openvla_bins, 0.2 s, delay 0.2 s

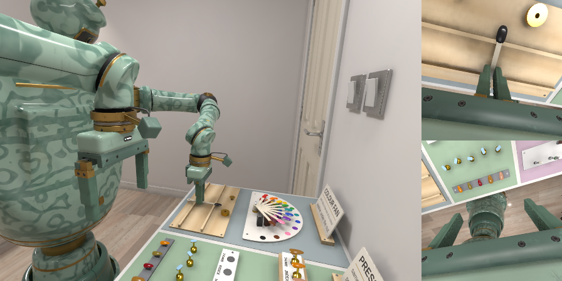R -161 98 386, -2 97 23, -34 21 -92, 110. L -35 191 702, -2 97 23, -28 21 -94, 7. Base. Camera 366, 2 -97 -23

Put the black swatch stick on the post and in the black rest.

128 128 128 128 128 128 255 130 124 126 128 132 129 14 128 128 128
